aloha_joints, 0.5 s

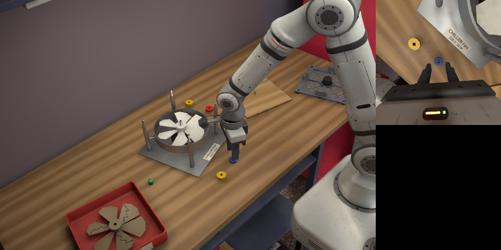R joints -24 19 129 0 33 -40, 421 159 43, 0 0 -100, 89 -45 0, 36. Torso joints 481. Camera -188 773 941, 60 -44 -66, -66 -75 -9
[-0.413, 0.325, 2.249, 0.003, 0.570, -0.692, 0.33, 0.481]

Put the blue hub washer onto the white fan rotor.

[-0.413, 0.356, 2.253, 0.003, 0.533, -0.692, 0.33, 0.481]
